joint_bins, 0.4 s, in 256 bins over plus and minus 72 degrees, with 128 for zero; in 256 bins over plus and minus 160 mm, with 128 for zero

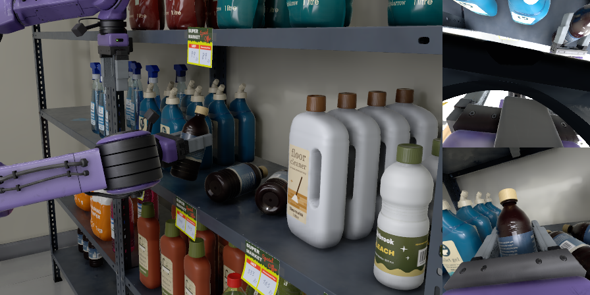R joints 104 31 72 111 -29 87 82, 634 -38 123, 99 11 11, 12 -99 0, 64. L joints 159 10 40 71 20 -121 75, 478 111 250, 0 0 -100, 0 -100 0, 94. Torso joints 659. Camera 73 -1064 371, 51 83 -23, 85 -52 0

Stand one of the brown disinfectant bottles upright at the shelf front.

126 118 117 124 91 159 125 148 128 128 128 128 128 128 128 255 128
